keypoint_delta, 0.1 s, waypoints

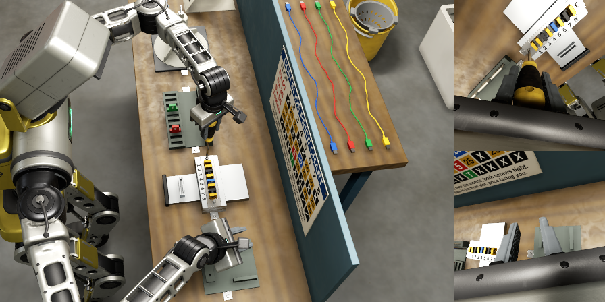R 132 1148 466, 61 65 45, 38 26 -89, 30. L 43 1147 778, 0 100 0, -74 0 -67, 33. Base. Camera 2166, 7 85 53, 100 -8 0

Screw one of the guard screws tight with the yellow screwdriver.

R500501500499499502500499502 L499503500519500536481500465 B500500500
